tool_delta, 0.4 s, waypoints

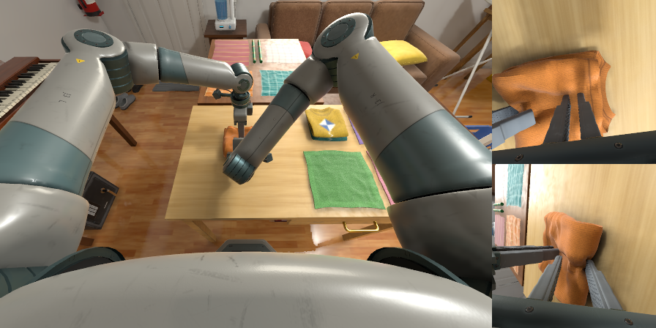R -16 544 416, 1 67 74, 1 74 -67, 44. L -20 553 509, 0 100 0, 1 0 100, 14. Base. Head 0 57. Camera 1339, 0 84 54, 100 0 0

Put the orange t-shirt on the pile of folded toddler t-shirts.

R500509499500500500481 L500500499500500500500 B500500500 E500499
